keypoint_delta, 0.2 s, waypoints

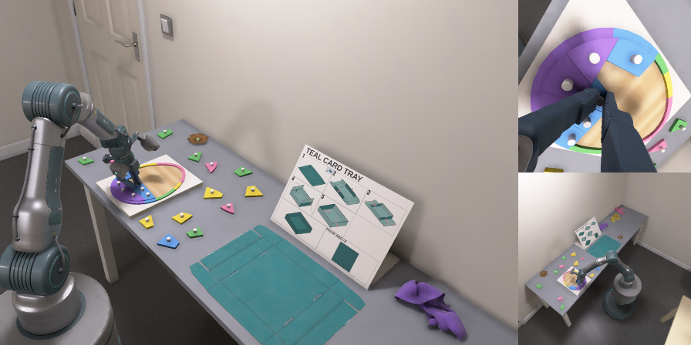R -422 976 1292, 12 96 26, 41 -29 86, 11. Base. Camera 1768, 3 57 82, 100 -5 0

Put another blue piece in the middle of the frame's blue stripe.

R500500500495505488506496512
